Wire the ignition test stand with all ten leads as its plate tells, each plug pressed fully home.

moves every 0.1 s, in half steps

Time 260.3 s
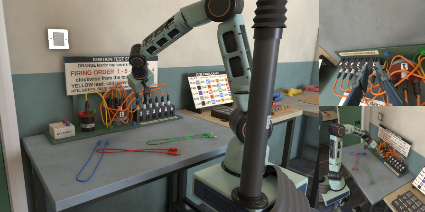C514 R481566529504578562424543451020e545474441

R524518400463474433500
R524520402461474435500
R524524400459472437500
R524528402457472440500
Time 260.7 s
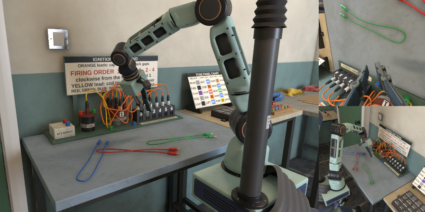C514 R486571508532584543461553425020e538477441

R524532402454472444500
R524536402450472446500
R524538402448474448500
R524538406448476452500
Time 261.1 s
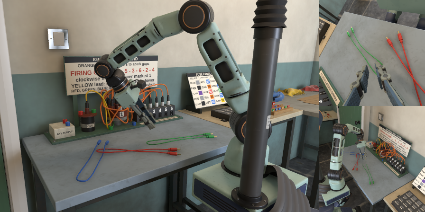C514 R491578487558578523496531405021e526482442

R521536413449480456500
R518530429455484464500
R512522449466490475500
R508512471481494486500e478516498
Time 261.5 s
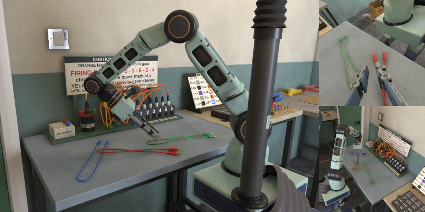C514 R495584473573568509511502401021e516489444

R503506486
hold
hold
hold
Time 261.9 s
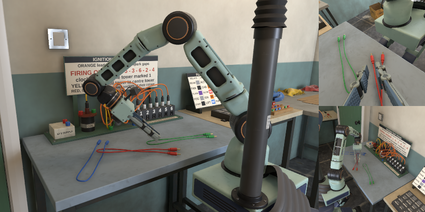C514 R495584472574567509511500401020e514490443

R518508501500502502500
R538516503498502504500
R554520506498502506500
R558524507500504506500
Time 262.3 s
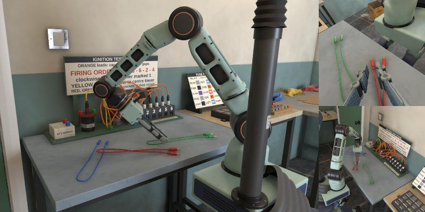C514 R504588473572569507510499400020e519487444

R546530504500504506500
R530534502
R516532501
R508528501
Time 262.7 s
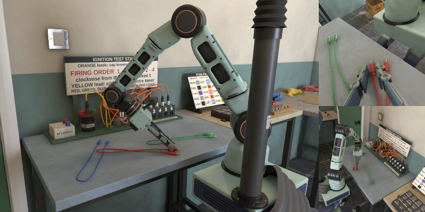C514 R510595474571571506509499400020e521485445

R504516500
hold
R500504500500500500479
hold
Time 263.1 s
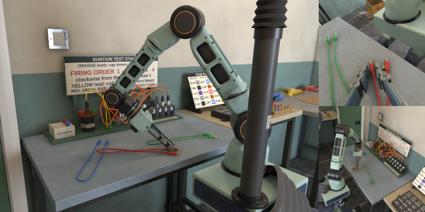C514 R510595474571570506509500400016e520486445

hold
hold
hold
hold
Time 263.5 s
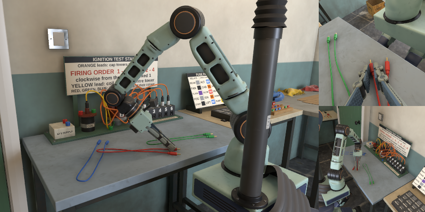C514 R510595474571570506509500400011e520486445

hold
hold
R498482498500500502500
R492460499502502506500
R467446509511506517500
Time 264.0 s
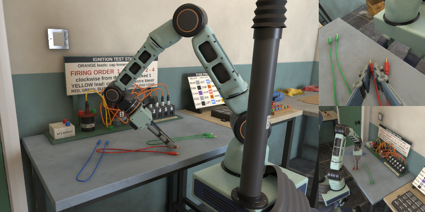C514 R509591474569572506508501400011e523484444

R436444517520510530500
R410446523527512540500
R397452528530516549500
R387456529530518553500
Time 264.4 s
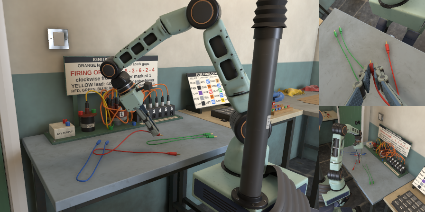C514 R492580479548587515496519402011e532479442

R385458531528518552500
R385464531524518552500
R383466531522520552500
R381468533520520552500
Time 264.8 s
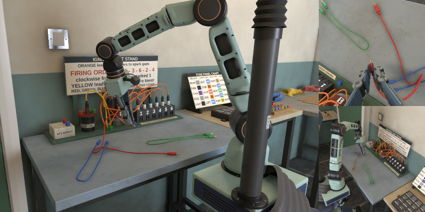C514 R467571485516595527472531409011e535477441

R381472533518518552500
R381472533516516553500
R381472531514516553500e489504489
R379470531512516553500e481508488
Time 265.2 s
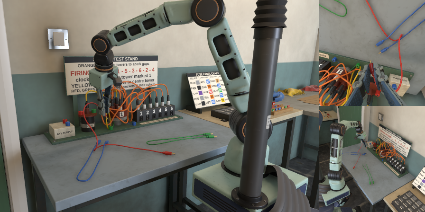C514 R441565492485591538449525418011e533478439

R381472531510516553500
R383474533508514553500
R387482533506512551500
R399502536505510541500
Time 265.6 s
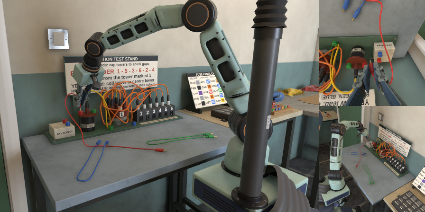C514 R419559498460580545435510425011e526482438

R421526538504506526500
R441542537503502516500
R457548535
R472542528
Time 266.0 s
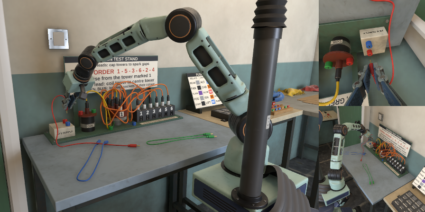C514 R402566507449571548431499428011e515489440

R480532519
R489518509
hold
hold
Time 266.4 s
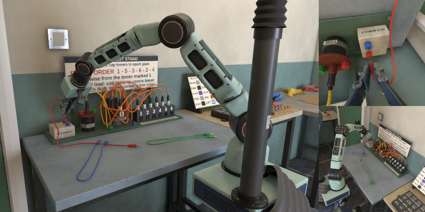C514 R399570509449571548431499427011e512492442

hold
hold
hold
hold
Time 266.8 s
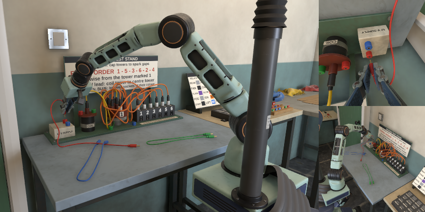C514 R399570509449571548431499427011e512492442

hold
hold
hold
hold
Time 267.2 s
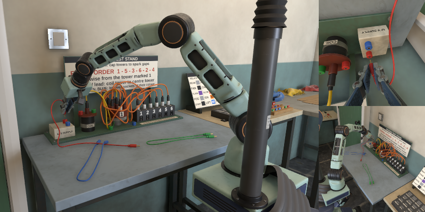C514 R399570509449571548431499427011e512492442

R500504502
R498508502
R498510502
R498510500
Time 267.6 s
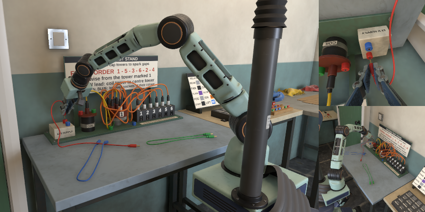C514 R399571510449571548431499427011e511492442

R500510500
R500512500
R502508498498500500500
R504506496
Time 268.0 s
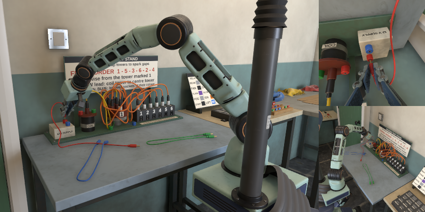C514 R399573509448571548431499427011e511493442

R500506496
R496506496
R494506502
R496506506
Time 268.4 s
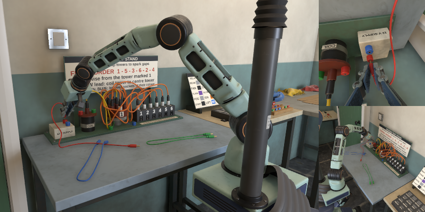C514 R399574509449571548431499428011e510493442

R500506506
R506508504
R504510500500500498500
R502510498
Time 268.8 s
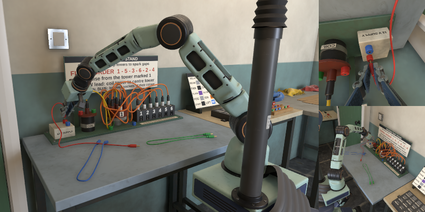C514 R399574510448571547432498427011e511493443

R502510498498502496500
R502510498
hold
hold
R502512498
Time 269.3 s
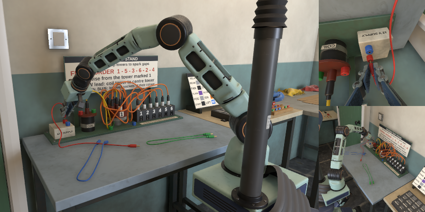C514 R399574510448571548431499428011e510493442

R500518498496500496500
R500520500
R500522500496500496500
R500526500
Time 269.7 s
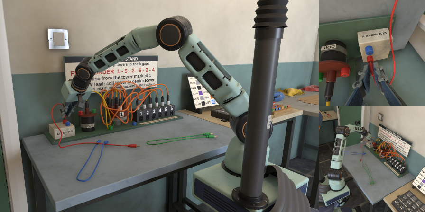C514 R399575510449572547431498428011e510493443

R500532498
R500536498
R500538500496500494500
R500542500
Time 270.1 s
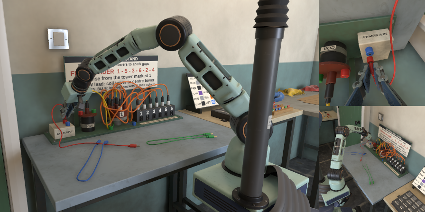C514 R399575510448571548431499428011e509494442

R500546500
R500550500
R496506502500500498500
R498504502496500496500
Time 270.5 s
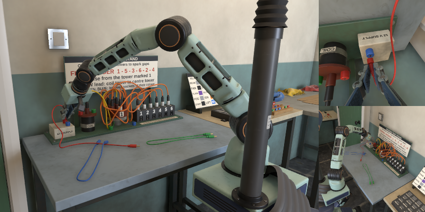C514 R399576510449571548431499428011e509494442

hold
hold
R498506500
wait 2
R500502500498500496500
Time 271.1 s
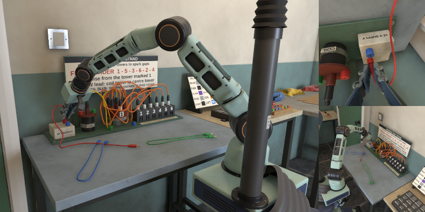C514 R399576510449572547431499428011e509494443

R500498500
R500496500
hold
hold
R500496500500500500510
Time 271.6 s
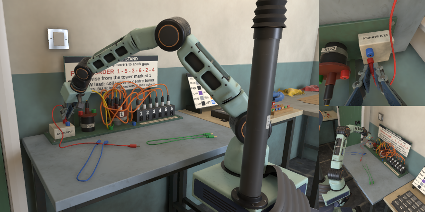C514 R399576510451574546431499428011e509494444

R500496500500500500506
hold
hold
R504496496
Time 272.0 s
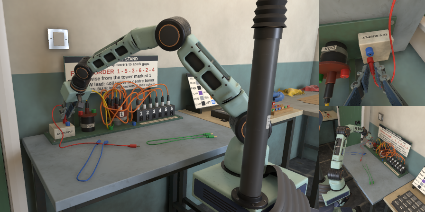C514 R399575510451573546431499428017e510494444

R513480489
R524464478504496496504
R537458465513486485500
R541468459522474470500
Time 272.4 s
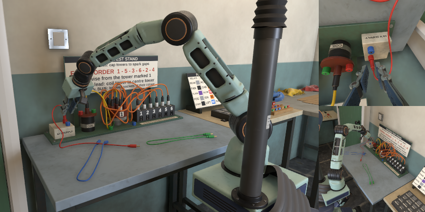C514 R404569505452574547435506424021e515489441

R539488459530466456500
R533504464532460450500
R531510462532456446500
R533510464530456444500
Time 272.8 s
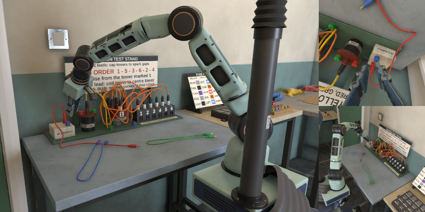C514 R412568497463577553467542416021e518487437

R533512464528456444500
R533514466526456444500
R533516464523456444500
R531516464521456443500
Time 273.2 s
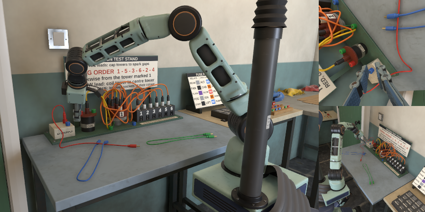C514 R419571489477578558517562424021e517487435

R533518464519456441500
R533520462517456439500
R533524464515456439500
R531526464513456441500
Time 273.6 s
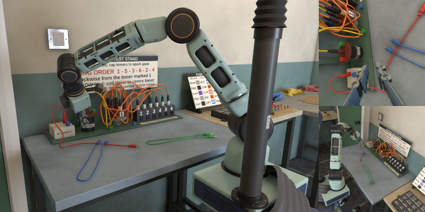C514 R426575481491577564567552446021e514490432

R531526464511458441500
R531526464509460441500
R529524468507464442500
R524520472504468450500
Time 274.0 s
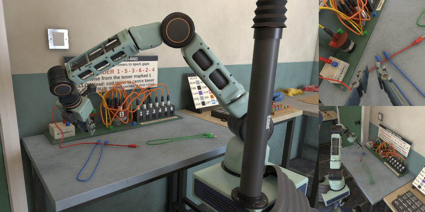C514 R433581474504573568595519474021e510493430

R518516481501478464500
R513510489500486478500
R506504494501494490500
R502500498
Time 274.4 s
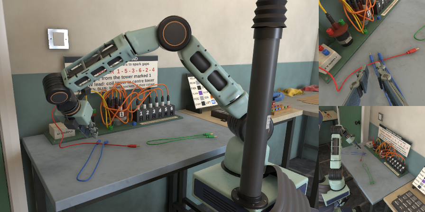C514 R435583471509571570599500486021e508495429

R498500500500500500500
hold
R500500500
R501504508498500500497
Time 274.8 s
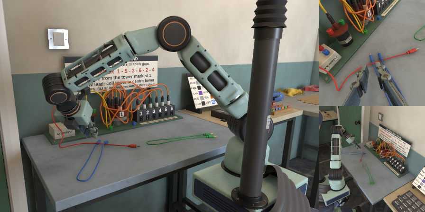C514 R435583471509571570599500486021e508495429

R504510524494498500497
R507518543490494501497
R510524557488492503500
R510530557488492501500
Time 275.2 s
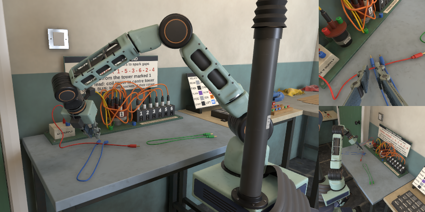C514 R437587479507575566599500490018e510493434

R507534543490494501500
R504536524
R501532512
R500526506
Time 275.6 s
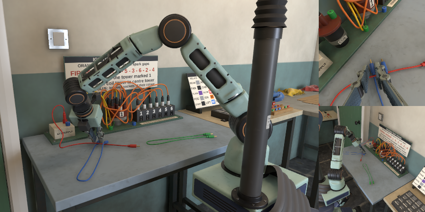C514 R438594485505578562600500493018e510493438

R500512502
hold
hold
R500504502498500500491
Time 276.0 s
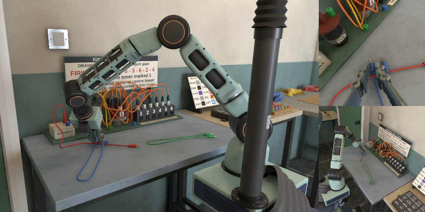C514 R438595485504578562600500493018e509494438

R500504502498500500491
R500504500500500500491
R500504500500500500487
hold
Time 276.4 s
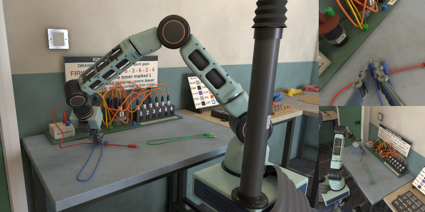C514 R438595486504578562600500493011e509494438

hold
hold
hold
R501488510
R502472524
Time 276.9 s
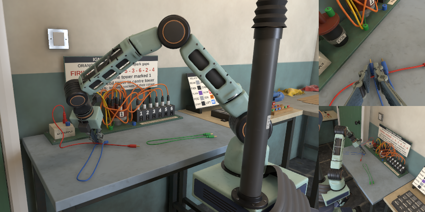C514 R438595486504578562600500493011e510493439

R506468549502504504500
R511474565503512510500
R518474556504528526500
R523466538507542545500
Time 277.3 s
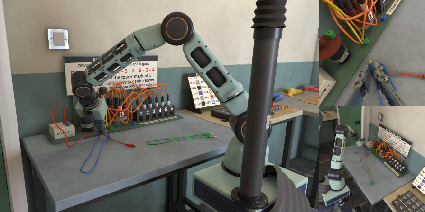C514 R440588498503578563598510482011e514490442

R524462524506550551500
R526462524506552553500
R526466524504552552500
R528468524504552552500
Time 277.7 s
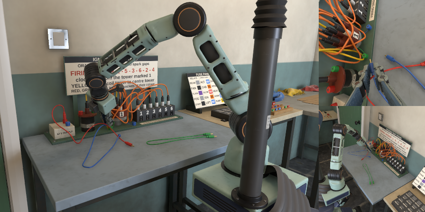C514 R446581503497576565573546450011e522484440

R528470526504552554500e535478485
R528472526502550554500e535480485
R530474526500550556500
R532478529500550556500
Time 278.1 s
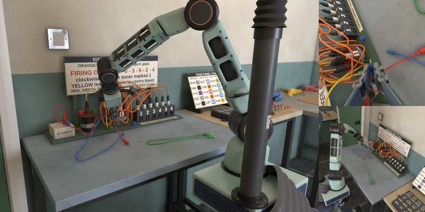C514 R452574509492573568526567431011e530480437

R532480529500550554500
R532482529498548554500
R534482529497548558500
R534482529497548558500
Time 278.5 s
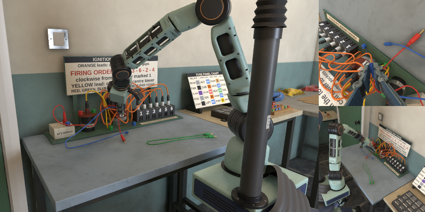C514 R459570515487570570472566430011e538476437

R532482529495548558500
R532484529493546558500
R532484529493544558500
R532484531493544558500
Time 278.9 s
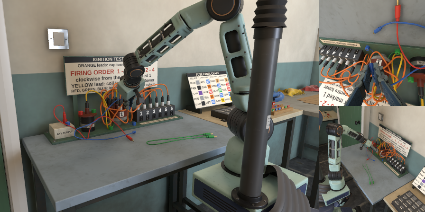C514 R466566521482566573426540445011e546474437

R531494537493544560500
R527508542494540556500
R512530547495530540500
R500548546496516522500
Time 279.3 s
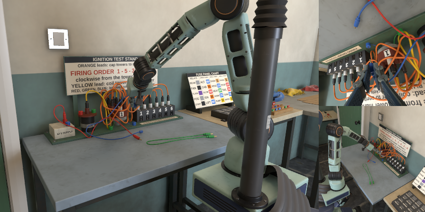C514 R471568530478563575405505469011e546474438

R493556542499506510500
R491550535e432524495
R492542529
R492532519
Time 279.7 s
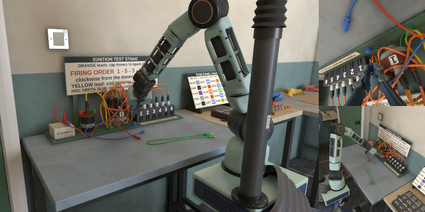C514 R470580538478563575404501471011e532479438

R497516510
hold
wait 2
R500500500
R500502500
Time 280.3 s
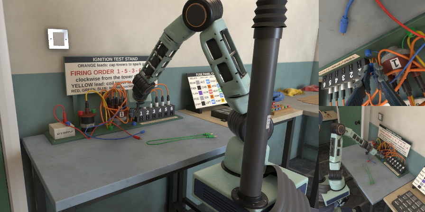C514 R469582539478563575404501471011e529480438

R500506498498500502500
R502510498
R502510498
R500510498
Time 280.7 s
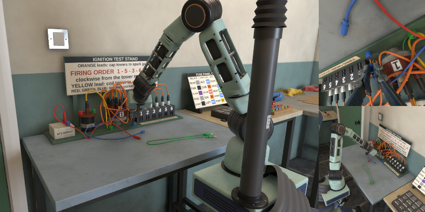C514 R470583539477563574404499471011e529480438

R500512500
R500512500
R502508496
R500504494498500500500
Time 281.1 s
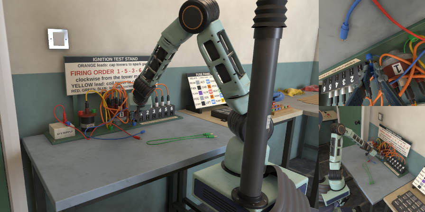C514 R470585539477563574404500471011e527481437

R494506498
R494506502
R496508506
R500508506
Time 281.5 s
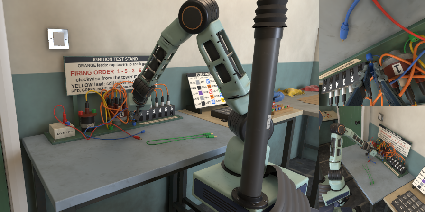C514 R470585539478563574404500472011e526481438

R504508502
R504504498
R500508496
R498508496498500498500
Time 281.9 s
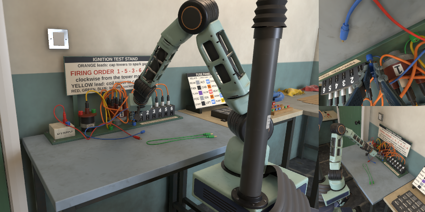C514 R470586539477563574404499471011e526481438

R498508496496500498500
hold
hold
hold
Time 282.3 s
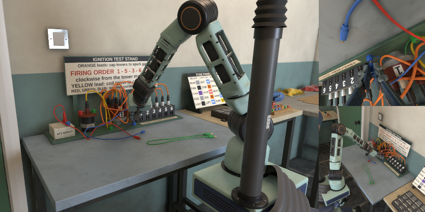C514 R470586539478564574404500472011e526482438

R500508496
R500512498
R498516498496500500500
R498518498494500500500
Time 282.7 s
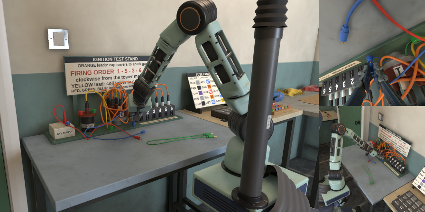C514 R470587539478564574404499472011e525482438

R498522498
R498526498
R498530498
R498530498
